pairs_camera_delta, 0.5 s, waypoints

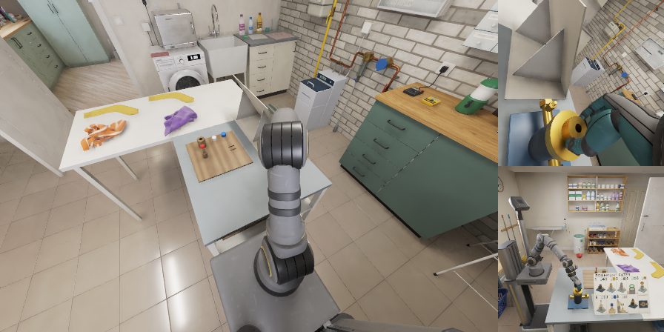R 173 -117 813, 0 64 77, 45 -69 57, 18, tips 11 17 104, 13 59 105, 6 36 59. Base. Head -26 50. Camera 695, 0 -64 -77

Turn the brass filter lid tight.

position x=-1 y=-1 z=+1 rotation rx=+0.0 ry=+20.0 rz=+23.8 grip=-17 thumb thumb_x=+8 thumb_y=+27 thumb_z=-8 index index_x=+3 index_y=-22 index_z=-7 middle middle_x=+0 middle_y=+0 middle_z=-6 | base forward=+0 left=+0 turn_left=+0.0 | head pan=+0.1 tilt=+0.0
